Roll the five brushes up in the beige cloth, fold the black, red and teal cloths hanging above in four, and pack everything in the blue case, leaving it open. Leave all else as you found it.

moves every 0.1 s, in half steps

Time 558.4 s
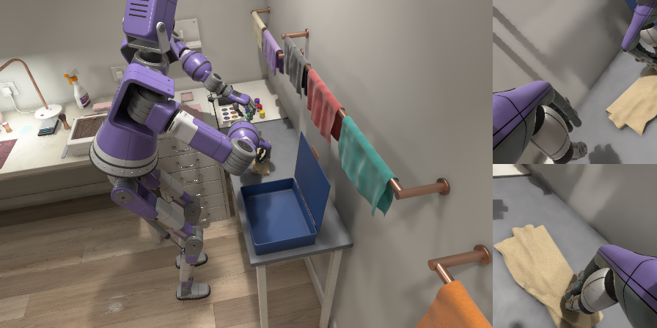C541 R499753544484599497591516539000t514540625i521549625m504550626r487551622e483681462 L488733600526597504407524528023t515472624i521434625m504434625r487433622e402655646

hold
Rt501504498
Rt501506499i501501500m501499499
Rt501506499i501500500
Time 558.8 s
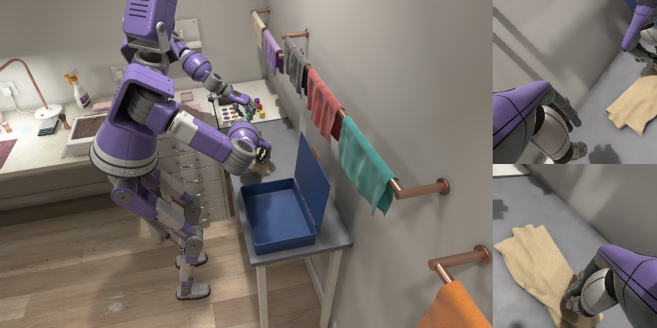C541 R499753544484599497591516539000t514540625i521549625m504550625r487551622e483681462 L488733600526597504407524528023t515472624i521434625m504434625r487433622e402655646

Rt501505499i500501500
Rt501503499i500502500m499500500
hold
Rt501504499m500500499
Rm501500500
hold
Ri500501500
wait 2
R501498503t501502499i501504501m499502500r500502500
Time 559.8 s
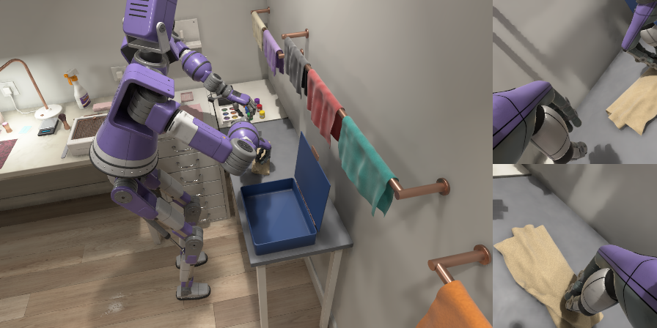C541 R499753544484599497591516539000t514540625i521549625m504550625r487551622e483681462 L488733600526597504407524528023t515472624i521434625m504434625r487433622e402655646

R501494504t500487501i502522504m499515502r499515502
R503488510t500468501i502537503m499532502r499534502
R503486514t501461499i500539500m500534500r500535500
R505484517501502498500i499526498m501522499r502523498
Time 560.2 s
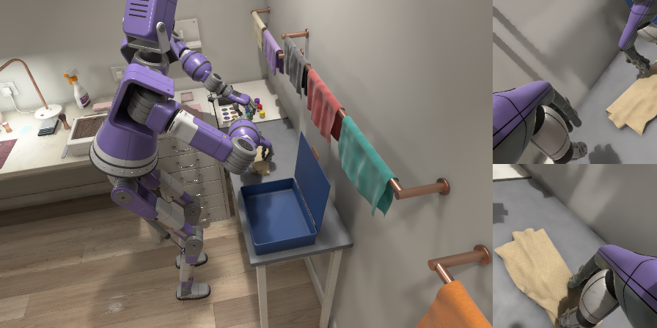C541 R500751545484599497591516539053t514512626i523579629m503580627r486582624e483681463 L488733600526597504407524528023t515472624i521434625m504434625r487433622e402655646

R503486516501504498500i499517497m501514498r501513498
R503490514499508497500i500513496
R503496514499512497500t500499500i500509497r500503499
R502498513499514496500i500506497e501504522
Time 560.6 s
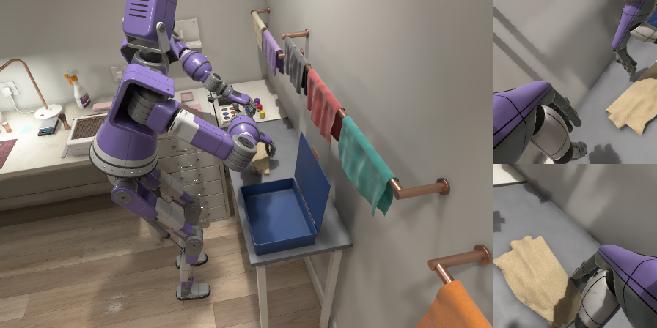C541 R500749549486599498593514534080t515499624i521594628m504594626r487595622e484681467 L488733600526597504407524528023t515472624i521434625m504434625r487433622e402655646

R502500513500514494500m500501500e499504521
R502500513500514494500i500502498
R502500513499516496500i500498499
R502500513499516496500
